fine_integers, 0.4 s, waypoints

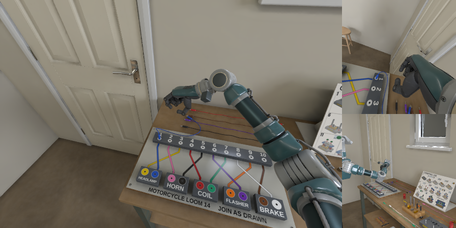R 567 115 1024, -12 29 -95, 25 93 26, 11, tips 17 28 107, 17 66 108, 6 44 74, -10 40 66, -21 39 59. Base. Camera 134 18 1432, 70 18 -69, 24 -97 0
56665,11466,102388,-3434,-29379,-4185,1110,1740,2849,10656,1744,6554,10751,630,4364,7378,-1028,4023,6568,-2136,3921,5918,0,0,0

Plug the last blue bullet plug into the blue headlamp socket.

60121,9476,102190,-8073,-25623,-5409,1119,1744,2841,10657,1736,6536,10739,628,4376,7401,-1034,4013,6568,-2100,3926,5922,2,5,1
